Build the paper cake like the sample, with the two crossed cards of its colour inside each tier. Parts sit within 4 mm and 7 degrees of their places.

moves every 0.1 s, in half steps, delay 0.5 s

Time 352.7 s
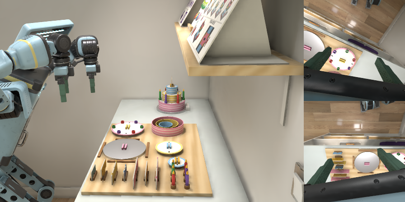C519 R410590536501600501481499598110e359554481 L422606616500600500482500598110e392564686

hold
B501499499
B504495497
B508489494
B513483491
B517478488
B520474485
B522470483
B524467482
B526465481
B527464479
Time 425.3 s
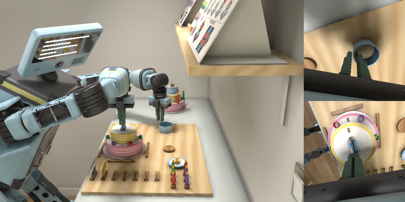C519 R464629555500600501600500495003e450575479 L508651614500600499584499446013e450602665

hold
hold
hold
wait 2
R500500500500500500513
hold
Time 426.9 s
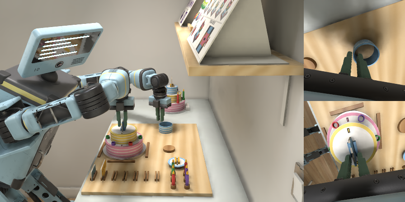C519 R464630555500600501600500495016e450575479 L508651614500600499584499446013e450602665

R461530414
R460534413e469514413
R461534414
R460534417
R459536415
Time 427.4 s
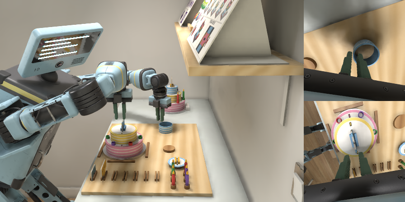C519 R461621548500600501600500495022e446572469 L508651614500600499584499446013e450602665

R461536414
R462540416
R462546421e437532424
R466554430
R473556444
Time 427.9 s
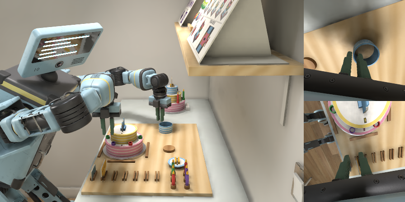C519 R450630525500600501600500495022e436578446 L508651614500600499584499446013e450602665

R482552462
R491540482
R497524495
hold
hold
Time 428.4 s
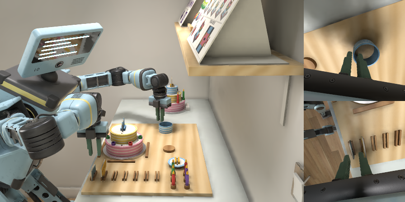C519 R441643504501600501600500494022e420589427 L508651614500600499584499446013e450602665

hold
R503510501500500500497
R503520501
R500528500500500500497
R500530500
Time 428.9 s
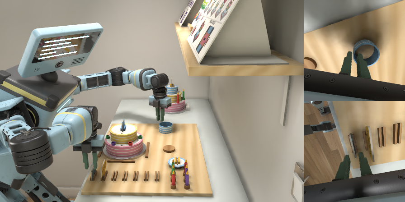C519 R439650500500600501600500494022e418592425 L508651614500600499584499446013e450602665

R500526500500500500497
R500518500
R500508500502500499497
hold
hold
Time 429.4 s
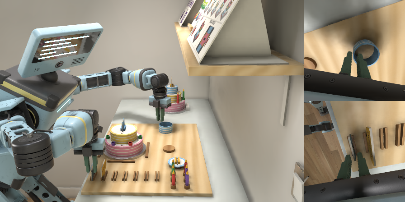C519 R439656500500600500600500494017e419595425 L508651614500600499584499446013e450602665

R500500500500500500497
hold
R500500500500500500497
hold
hold
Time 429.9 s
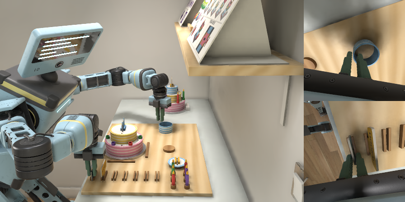C519 R439658500501600501600499494011e419596425 L508651614500600499584499446013e450602665

hold
R500484500
R501462502500502500506e501476502
R503436512500508500500e507460510 Le502496499
R508420525498518501500e519448522
R515418546498534501500
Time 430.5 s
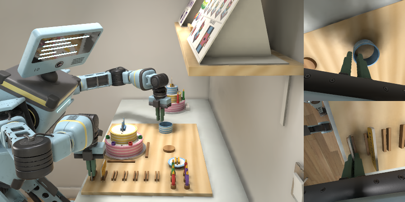C519 R439658500501600501600499494003e419596425 L508651614500600499584499446013e450602665

R525422566500548500500
R528434577500560500500
R529444584500564500500e551440578
R531452587502566499500
R532458589502568499500
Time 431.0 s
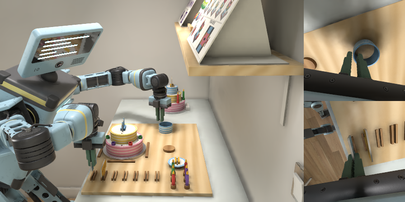C519 R440643504501600501599499485003e423586430 L508651614500600500584500446013e450601665

R531460587500568500500
R533460586500568500500
R533464588502568499500e517456587
R531470587502568499500e511458588
R529484584502564499500e510470586
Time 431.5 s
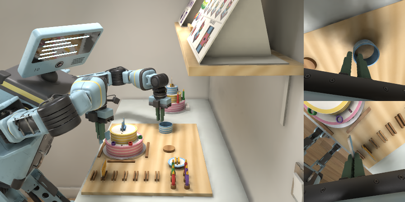C519 R448627526500600501575500433003e436571451 L508651614500600500584500446013e450601665

R527500576500558500500
R520518550500540500500
R509528524501520497500
R503520507502508499500
R500506500500502500500
